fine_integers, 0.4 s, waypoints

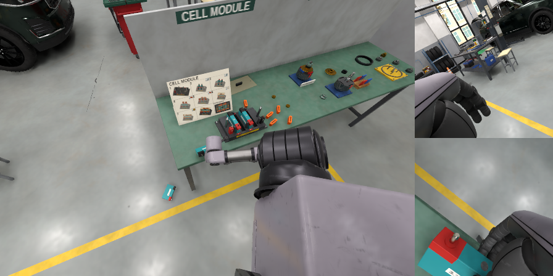R 238 -481 870, 41 -61 -68, -38 57 -73, 21, tips 15 31 124, 22 67 126, 5 67 125, -12 43 56, -28 40 51. L 229 276 985, 30 -14 -94, -95 -10 -29, 42, tips 15 -18 124, 23 -75 125, 5 -75 125, -13 -76 122, -34 -76 109. Base. Camera 173 -66 1715, 10 -51 -86, -98 -19 0
23784,-48125,87019,-7765,25695,-11171,2120,1486,3053,12383,2221,6669,12571,500,6677,12516,-1178,4290,5556,-2767,3980,5088,22856,27553,98460,-22033,20366,-4817,4171,1522,-1830,12391,2302,-7506,12518,500,-7497,12535,-1335,-7575,12173,-3411,-7585,10934,0,0,0

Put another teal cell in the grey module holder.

25986,-51571,90409,-8748,28794,-4817,636,1890,5322,11596,2121,5066,12079,500,5282,11930,-1158,4222,5588,-2746,3987,5081,22884,27519,98455,-22032,20357,-4807,4199,1528,-1808,12394,2280,-7473,12513,500,-7427,12499,-1342,-7561,12172,-3428,-7565,10935,-12,-11,0
